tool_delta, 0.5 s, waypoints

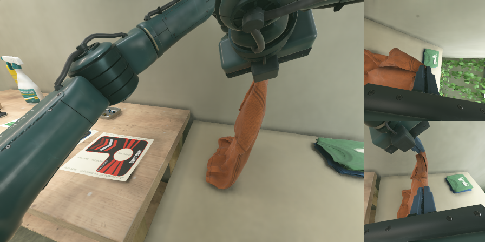R 167 57 301, 51 49 70, 85 -38 -36, 3. L 232 48 447, 72 67 20, 69 -65 -31, 3. Base. Head 12 30. Camera 400, 0 50 87, 100 0 0

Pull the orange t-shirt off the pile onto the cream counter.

R506481495505502498498 L508478483502504496499 B500500476 E495500
